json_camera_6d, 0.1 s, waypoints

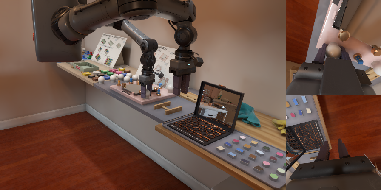R 144 -16 966, -5 94 33, -80 16 -58, 30. L 20 -2 1490, -5 94 33, 60 -24 76, 46. Base. Camera 543, 5 -94 -33
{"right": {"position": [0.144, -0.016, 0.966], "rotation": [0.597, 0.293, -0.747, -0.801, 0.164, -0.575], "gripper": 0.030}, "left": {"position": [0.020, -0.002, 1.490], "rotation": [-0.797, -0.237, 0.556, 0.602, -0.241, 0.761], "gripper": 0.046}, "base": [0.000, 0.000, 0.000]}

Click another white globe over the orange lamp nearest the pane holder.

{"right": {"position": [0.144, -0.015, 0.966], "rotation": [0.597, 0.290, -0.748, -0.801, 0.166, -0.575], "gripper": 0.030}, "left": {"position": [0.020, -0.005, 1.488], "rotation": [-0.793, -0.237, 0.562, 0.608, -0.238, 0.758], "gripper": 0.056}, "base": [0.000, 0.000, 0.000]}
